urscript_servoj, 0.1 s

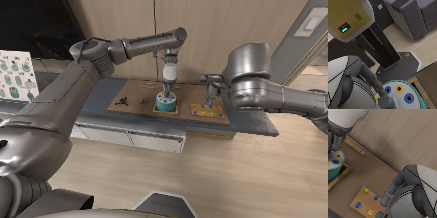R joints 69 53 -48 144 61 -110 93, 517 -121 168, 0 0 -100, 100 0 0, 3, tips 17 37 122, 18 65 124, 7 47 80, -11 43 71. L joints 92 33 -72 73 129 -109 -109, 615 71 118, 2 0 -100, 99 10 2, 13, tips 15 -30 134, 18 -69 135, 7 -49 68, -11 -47 60. Torso joints 540. Base. Head 9 45. Camera 136 11 481, 69 11 -71, 15 -99 0
servoj([1.2071, 0.9203, -0.8429, 2.5194, 1.0562, -1.9113, 1.6200]) # right
rq_move(248) # right
set_thumb([0.017, 0.037, 0.122]) # right
set_index([0.018, 0.065, 0.124]) # right
set_middle([0.007, 0.047, 0.080]) # right
set_ring([-0.011, 0.043, 0.071]) # right
servoj([1.6071, 0.5846, -1.2490, 1.2675, 2.2529, -1.8960, -1.9107]) # left
rq_move(224) # left
set_thumb([0.015, -0.030, 0.134]) # left
set_index([0.018, -0.069, 0.135]) # left
set_middle([0.007, -0.049, 0.068]) # left
set_ring([-0.011, -0.047, 0.060]) # left
set_torso([0.540])
set_base([0.000, 0.000, 0.0000])
set_head([0.1537, 0.7893])

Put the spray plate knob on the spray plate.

servoj([1.2081, 0.9196, -0.8430, 2.5201, 1.0569, -1.9126, 1.6212]) # right
servoj([1.5934, 0.6863, -1.2607, 1.3547, 2.3085, -1.6713, -1.6077]) # left
rq_move(223) # left
set_thumb([0.015, -0.029, 0.134]) # left
set_index([0.018, -0.070, 0.135]) # left
set_middle([0.007, -0.048, 0.068]) # left
set_base([0.000, 0.000, 0.0006])
